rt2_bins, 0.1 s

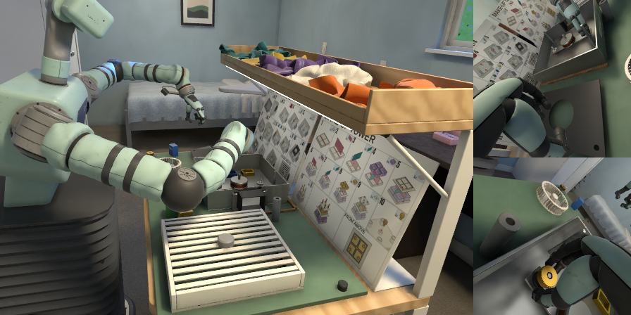R 513 -43 51, 0 -1 -100, -23 97 -1, 33, tips 13 17 104, 18 62 105, 3 62 105. L 499 285 146, 1 0 -100, -64 77 0, 19, tips 14 -17 90, 14 -61 92, 5 -36 62. Base. Camera 296 -978 521, 27 89 -37, 96 -27 4

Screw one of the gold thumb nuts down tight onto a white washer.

0 128 128 128 129 128 166 150 128 128 128 127 128 128 128 128 128 128 128 128 128 128 128 194 128 128 128 128 128 128 128 128 128 128 128 128
